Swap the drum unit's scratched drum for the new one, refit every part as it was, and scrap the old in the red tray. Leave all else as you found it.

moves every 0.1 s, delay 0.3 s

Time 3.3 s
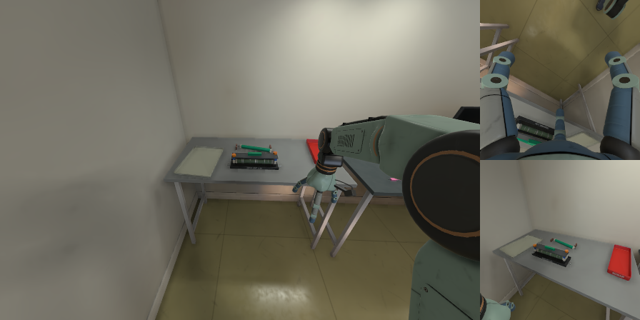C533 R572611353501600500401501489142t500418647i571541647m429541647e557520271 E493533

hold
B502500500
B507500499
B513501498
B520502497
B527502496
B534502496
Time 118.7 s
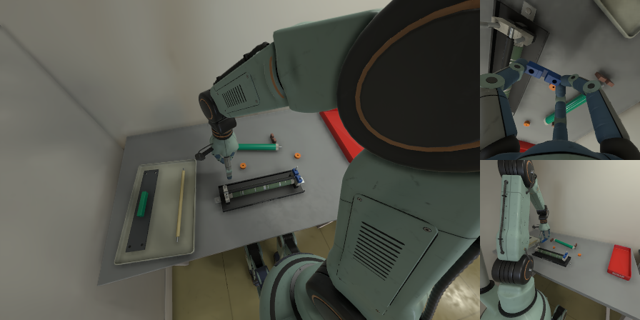C556 R490622335500600499477501597037t500438647i507505646m494505646e535511278 E486556

R500522504
R500514501
R500507500
hold
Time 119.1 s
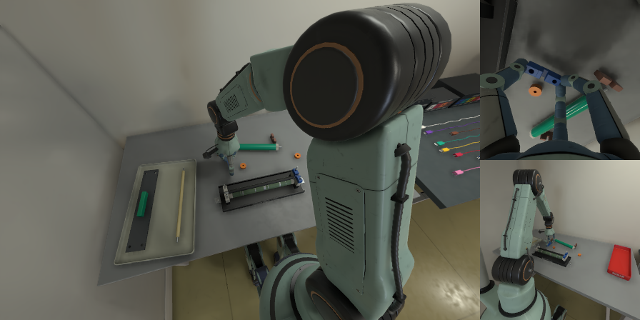C556 R491637345500600499477501597037t500438647i507505646m494505646e529519289 E486556

hold
Rt500495499i499499499m501498499
Rt500492499
Rt500491498
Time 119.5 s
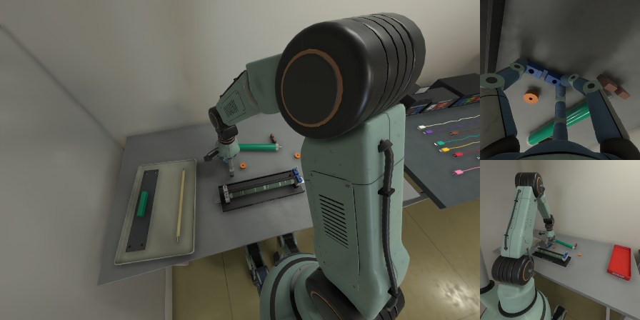C556 R491641345500600500477500597037t500438647i507505646m494505646e528520291 E486556

Rt500493499
Rt500497500m501500500
Rt500500501
Rt500500501
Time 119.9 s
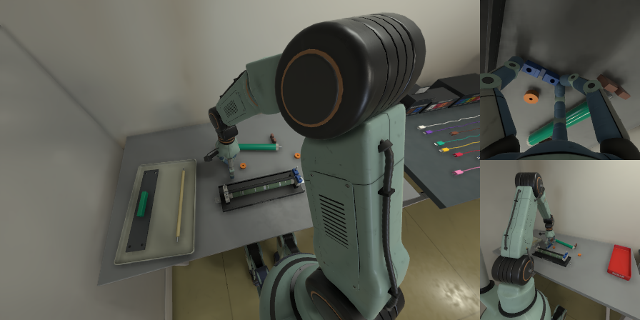C556 R491641345500600500477500597042t500430646i507504646m493504646e528520291 E486556

Rt500499501
Rt500498500
Rt500497500
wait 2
R500492502
R500483504
R503472502
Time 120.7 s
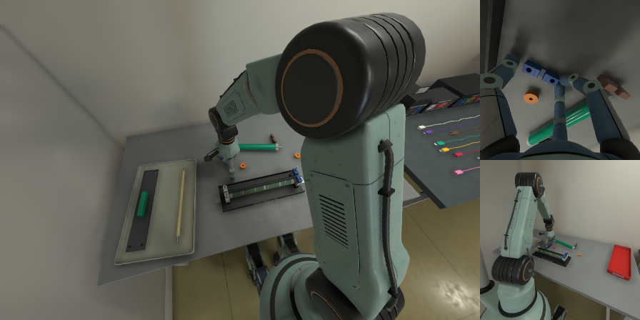C556 R491641345500600500477500597045t500425646i507504646m493504646e528520291 E486556

R509463499
R521461494
R532464492
R540470491
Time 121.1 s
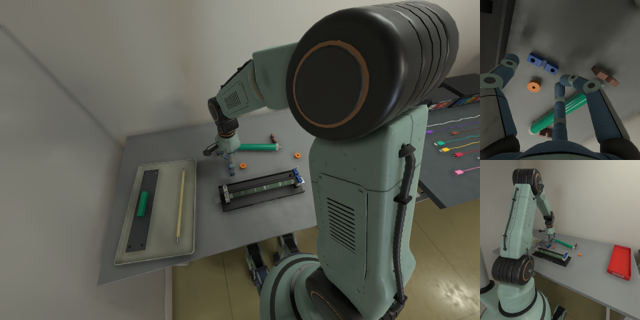C556 R492632346500600500477500597045t500424646i507504646m493504646e530518288 E486556

R543476489
R546480488
R548483488
R549487488
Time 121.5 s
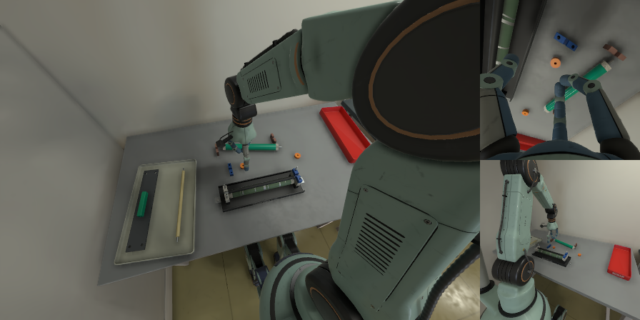C556 R507617342499600500477500597045t500424646i507504646m493504646e540510277 E486556

R550490488
R550494488
R551498488
R548504489
